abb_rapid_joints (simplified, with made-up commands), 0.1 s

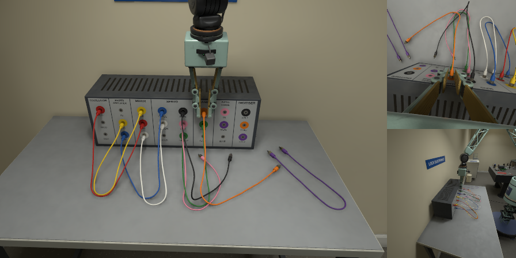R joints -18 42 102 -1 33 19, 787 242 173, 5 0 -100, 0 100 0, 22. Torso joints 236. Base. Camera -8 254 619, 84 2 -55, 3 -100 0
MoveAbsJ [-18.1,42.0,102.4,-1.4,32.9,19.4], v10, fine, tool0;
g_MoveTo 21.9;
Set_torso [236.2];
Set_base [0.0,0.0,0.0];

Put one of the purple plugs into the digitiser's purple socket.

MoveAbsJ [-18.2,41.5,102.8,-1.7,32.7,19.8], v20, fine, tool0;
